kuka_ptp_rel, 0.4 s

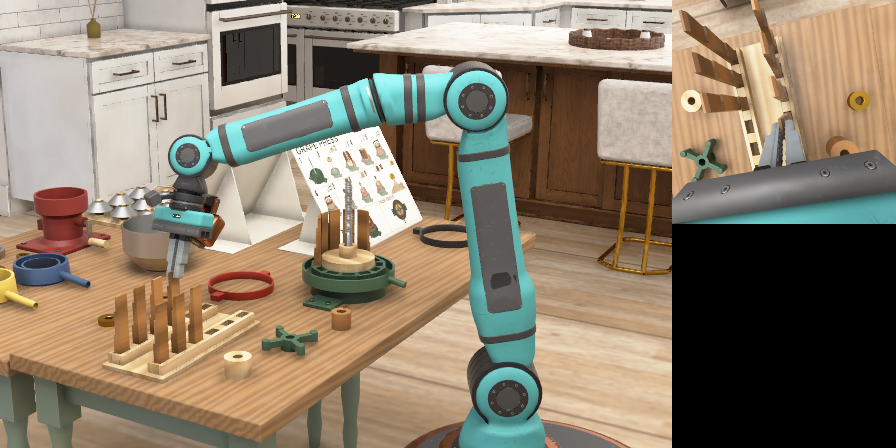R joints -20 3 104 19 64 110, 651 285 135, 4 32 -95, 99 -13 0, 6. Camera -358 1987 798, 35 -89 -28, -93 -37 0

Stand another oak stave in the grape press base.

PTP_REL {A1 -0.07, A2 -0.54, A3 -2.50, A4 -0.44, A5 2.86, A6 1.11}
GRIP(0.0)
